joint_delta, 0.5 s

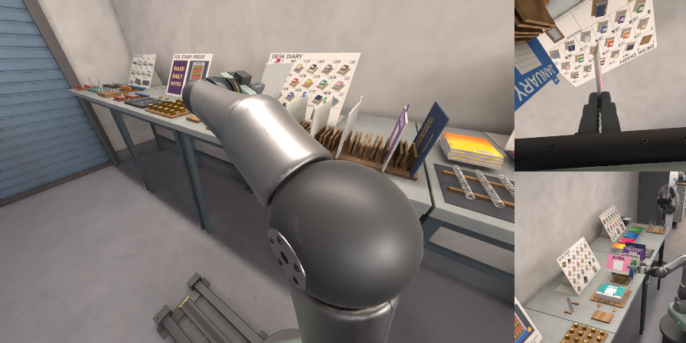R joints -68 9 -47 85 96 -64 -66, 594 43 176, 72 -69 -1, 64 67 38, 3. Torso joints 75. Base. Head -9 34. Camera 20 137 255, 82 -12 -56, -15 -99 0

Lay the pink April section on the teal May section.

R562629515396588529853497 B500500500
